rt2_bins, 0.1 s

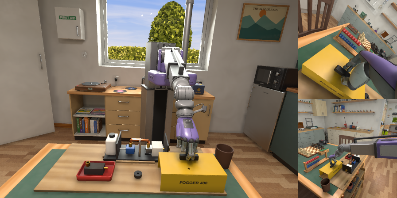R 741 -205 405, 0 0 -100, 96 -27 0, 20, tips 15 30 122, 24 65 123, 7 65 123, -8 31 78, -18 32 70. Base. Camera 1175 -510 758, -92 29 -28, 29 96 5

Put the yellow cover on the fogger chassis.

0 128 128 128 127 128 128 225 128 129 128 128 127 128 128 126 128 128 128 128 128 128 128 128 128 128
